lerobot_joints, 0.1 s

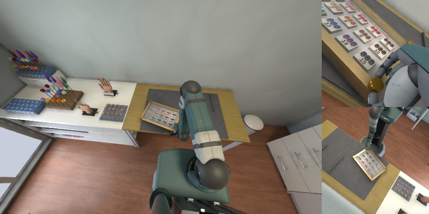R joints -13 72 132 -62 18, 395 104 40, 0 19 -98, 100 -1 0, 17, tips 11 25 107, 17 68 108, 7 45 62. Torso joints 806. Base. Camera 11 181 967, 56 6 -83, 11 -99 0
{"j1.pos": -13.3, "j2.pos": 71.6, "j3.pos": 131.9, "j4.pos": -62.1, "j5.pos": 17.5, "grip.pos": 17, "thumb_x.pos": 11.3, "thumb_y.pos": 25.1, "thumb_z.pos": 107.2, "index_x.pos": 17.1, "index_y.pos": 67.9, "index_z.pos": 107.6, "middle_x.pos": 6.5, "middle_y.pos": 45.3, "middle_z.pos": 62.5, "t1.pos": 806.5, "forward.pos": 0.0, "left.pos": 0.0, "turn_left.pos": 0.0}

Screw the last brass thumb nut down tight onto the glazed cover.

{"j1.pos": -13.2, "j2.pos": 71.6, "j3.pos": 131.9, "j4.pos": -62.0, "j5.pos": 17.5, "grip.pos": 21, "thumb_x.pos": 16.0, "thumb_y.pos": 22.6, "thumb_z.pos": 106.3, "index_x.pos": 16.6, "index_y.pos": 70.8, "index_z.pos": 107.6, "middle_x.pos": 6.5, "middle_y.pos": 43.7, "middle_z.pos": 70.3, "t1.pos": 806.5, "forward.pos": 0.0, "left.pos": 0.0, "turn_left.pos": 0.0}
